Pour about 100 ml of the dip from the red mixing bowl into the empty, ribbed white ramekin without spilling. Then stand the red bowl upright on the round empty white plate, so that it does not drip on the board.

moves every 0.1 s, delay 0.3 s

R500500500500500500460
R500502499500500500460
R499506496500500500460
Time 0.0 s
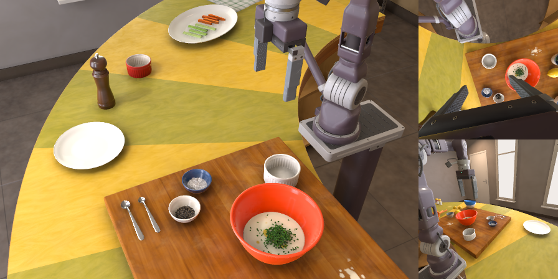C543 R530634435500600500541500409110e578583471

R496513492499500500460
R494520487499500500460
R492529481497501499500
R490537475494502498500
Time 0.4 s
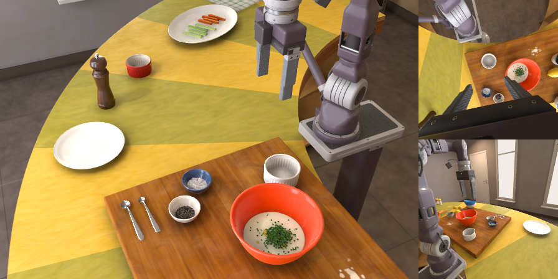C543 R529635435500600500541500409084e578583471

R490542473492503497500
R490545472490504496500
R492546472488505496500
R493546473487505496500
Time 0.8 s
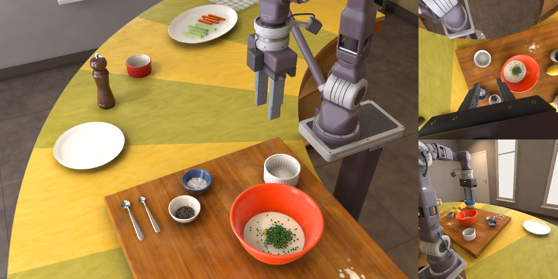C543 R526648426502600495539494408044e575584468

R496541477488504497500
R497536482491504497500
R499527488494503498500
R500518493
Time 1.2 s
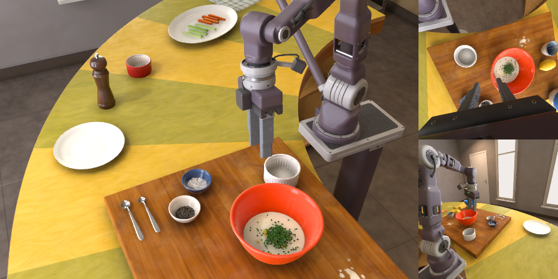C543 R523667416508598480533478408044e569585463

R500509497
hold
hold
R500500499
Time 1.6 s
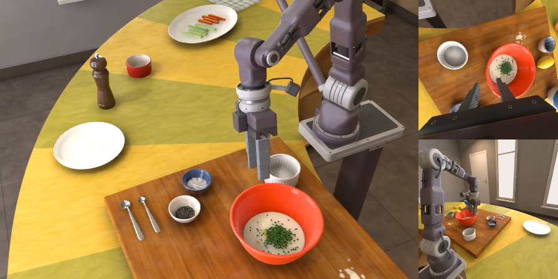C543 R523677411509596473530471409044e565587459

R500504498
R501510497
R502520494
R502528491
R502533490
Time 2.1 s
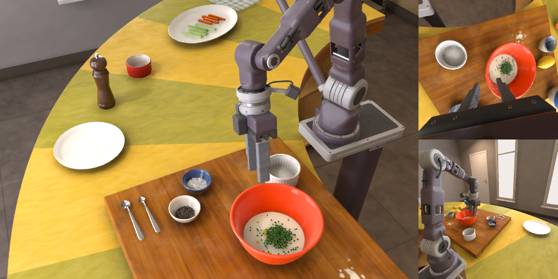C543 R523678411509596473530471409044e564587459

R503532491
R502525493
R502517496
R501508498
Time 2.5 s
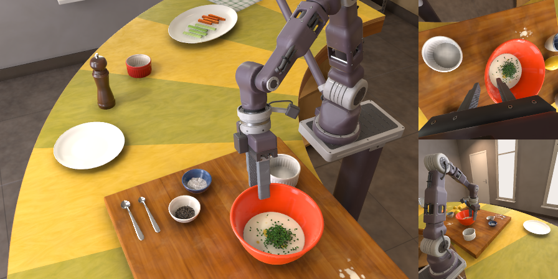C543 R524689407509596473530471409044e560589454

hold
hold
R500499500500500500460
R500500500500500500460
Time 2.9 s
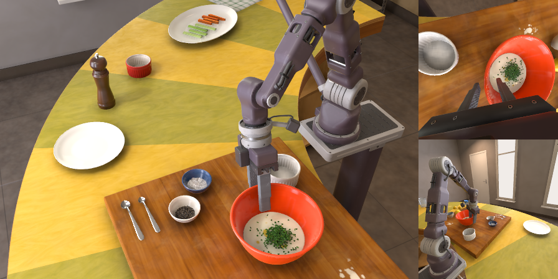C543 R524695406509596473530471409044e557591450

R500500500500500500460
hold
R500500500500500500464
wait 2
R500500500
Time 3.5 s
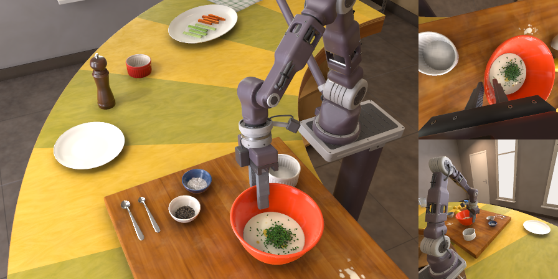C543 R524695406509596473530471409015e557591450

hold
hold
hold
hold
